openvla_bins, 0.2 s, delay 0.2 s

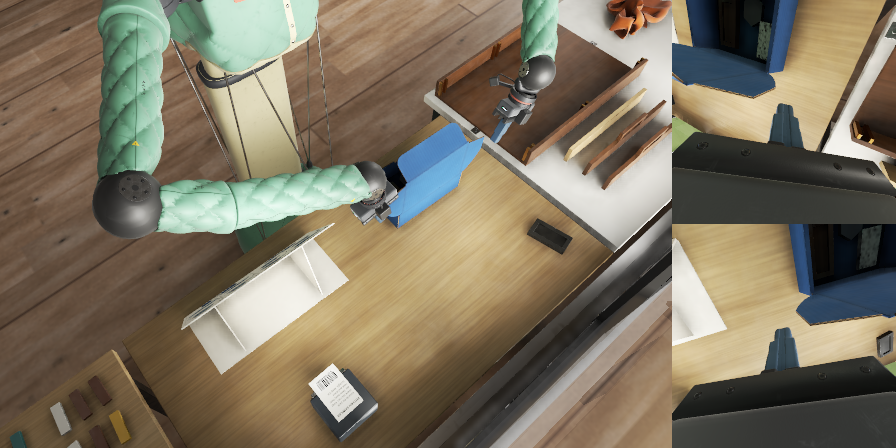R 113 -18 1332, 22 37 90, 77 -63 7, 0. L 448 -242 1445, -29 68 67, 75 -28 60, 0. Base. Camera 1333, -5 -50 -87

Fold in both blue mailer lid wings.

128 128 128 128 128 128 0 128 128 128 128 128 128 0 128 128 128
